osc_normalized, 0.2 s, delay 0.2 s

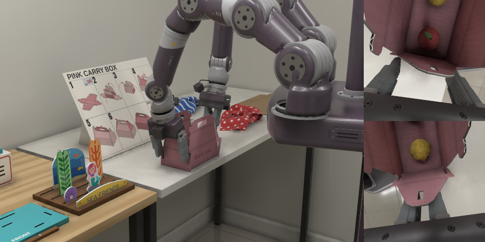R 377 -226 74, 8 25 -96, 96 -28 1, 18. L 440 -20 52, -9 -27 -96, -97 26 2, 80. Base. Camera -20 1342 561, 29 -92 -27, -95 -30 0

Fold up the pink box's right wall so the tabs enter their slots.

[0.002, 0.000, -0.004, 0.001, 0.005, -0.003, 0.83, 0.000, 0.000, 0.000, 0.000, 0.000, 0.000, -0.70, 0.000, 0.000, 0.000]
